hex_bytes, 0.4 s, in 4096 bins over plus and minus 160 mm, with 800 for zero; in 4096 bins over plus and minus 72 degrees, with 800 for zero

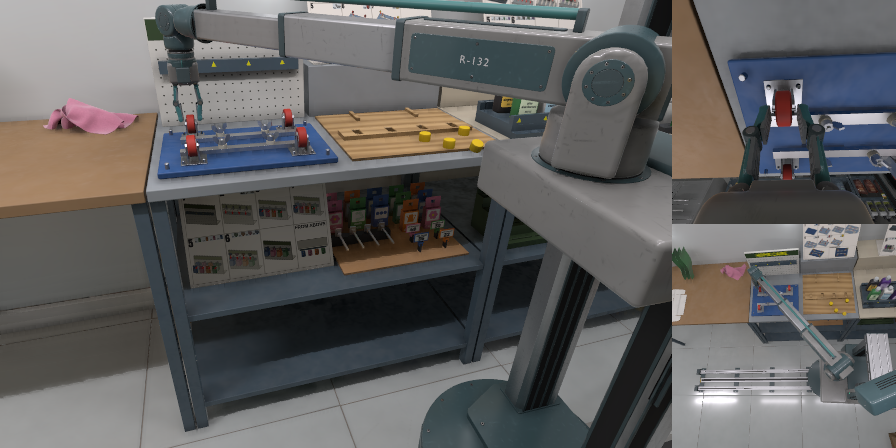R -382 322 1163, 0 100 0, 96 0 28, 34. Base. Camera 1202, 1 49 87, 100 -1 0

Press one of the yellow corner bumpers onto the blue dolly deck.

79C9B46528008008007FE800800800
